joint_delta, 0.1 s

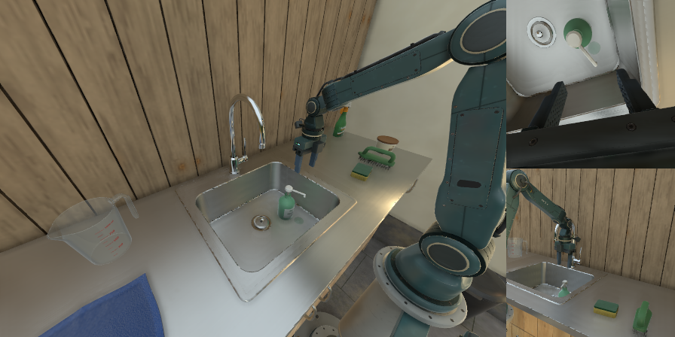R joints 6 15 110 0 54 0, 398 -40 290, 1 0 -100, -10 -100 0, 66. Camera 90 446 645, 65 -51 -56, -61 -79 0

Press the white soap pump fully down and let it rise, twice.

R501495501501506500514
